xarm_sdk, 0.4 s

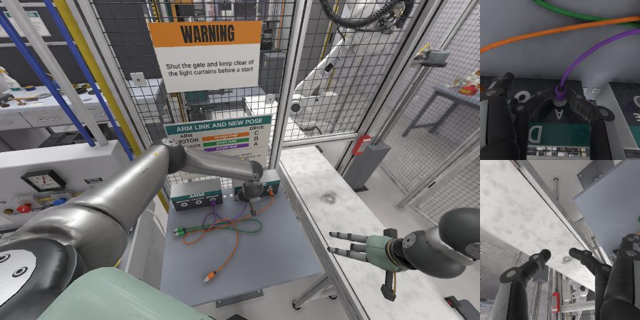R 451 -250 1085, 34 0 -94, 0 100 0, 29, tips 0 -24 145, 23 98 133, 0 22 147, -23 98 133. L 620 193 919, 38 25 -89, -53 85 1, 10, tips 0 15 144, 23 -78 145, 0 -13 146, -23 -78 145. Base. Head 21 42. Camera 134 30 1640, 69 27 -67, 37 -93 0
right.set_servo_cartesian([450.6, -250.0, 1084.7, -180.0, 20.0, -179.8])
right.set_gripper_position(193)
right.move_thumb(0.0, -24.0, 145.0)
right.move_index(23.0, 97.9, 133.2)
right.move_middle(0.0, 22.3, 146.5)
right.move_ring(-23.0, 97.9, 133.2)
left.set_servo_cartesian([620.4, 193.2, 919.3, 179.3, 26.9, -148.6])
left.set_gripper_position(69)
left.move_thumb(0.0, 15.2, 143.8)
left.move_index(23.0, -77.8, 144.8)
left.move_middle(0.0, -12.7, 145.6)
left.move_ring(-23.0, -78.2, 144.7)
base.move(0.0, 0.0, 0.0)
head.move(21.4, 42.0)

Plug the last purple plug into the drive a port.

right.set_gripper_position(192)
right.move_thumb(0.0, -23.8, 144.9)
right.move_index(23.0, 102.6, 128.7)
right.move_middle(0.0, 22.2, 146.9)
right.move_ring(-23.0, 102.6, 128.7)
left.set_servo_cartesian([619.2, 191.9, 919.6, 179.3, 26.8, -148.3])
left.set_gripper_position(83)
left.move_thumb(0.0, 16.2, 143.8)
left.move_index(23.0, -77.9, 144.7)
left.move_middle(0.0, -14.0, 145.9)
left.move_ring(-23.0, -76.9, 145.3)
base.move(-0.2, -0.1, 0.0)
head.move(21.2, 41.9)
